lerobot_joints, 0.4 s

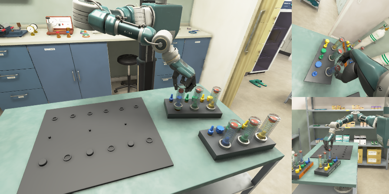R joints 106 62 -114 113 96 -41 -4, 510 -143 154, 0 0 -100, 62 79 0, 28, tips 15 25 124, 24 68 125, 6 67 125, -10 43 56, -22 42 51. Torso joints 730. Base. Camera 952 -562 501, -72 39 -57, 45 89 4
{"j1.pos": 106.5, "j2.pos": 61.6, "j3.pos": -113.9, "j4.pos": 112.7, "j5.pos": 95.8, "j6.pos": -41.4, "j7.pos": -4.2, "grip.pos": 29, "thumb_x.pos": 15.2, "thumb_y.pos": 24.6, "thumb_z.pos": 124.3, "index_x.pos": 23.7, "index_y.pos": 68.0, "index_z.pos": 125.5, "middle_x.pos": 6.1, "middle_y.pos": 66.9, "middle_z.pos": 125.5, "ring_x.pos": -10.1, "ring_y.pos": 43.1, "ring_z.pos": 55.9, "little_x.pos": -22.1, "little_y.pos": 42.3, "little_z.pos": 50.8, "t1.pos": 730.3, "forward.pos": 0.0, "left.pos": 0.0, "turn_left.pos": 0.0}

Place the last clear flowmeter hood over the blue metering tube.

{"j1.pos": 105.6, "j2.pos": 61.7, "j3.pos": -114.1, "j4.pos": 112.7, "j5.pos": 95.0, "j6.pos": -40.5, "j7.pos": -4.1, "grip.pos": 14, "thumb_x.pos": 16.8, "thumb_y.pos": 46.5, "thumb_z.pos": 118.0, "index_x.pos": 22.0, "index_y.pos": 57.3, "index_z.pos": 122.8, "middle_x.pos": 5.9, "middle_y.pos": 56.2, "middle_z.pos": 121.8, "ring_x.pos": -10.2, "ring_y.pos": 43.3, "ring_z.pos": 55.8, "little_x.pos": -21.7, "little_y.pos": 42.3, "little_z.pos": 50.7, "t1.pos": 730.3, "forward.pos": 0.0, "left.pos": 0.0, "turn_left.pos": 0.0}
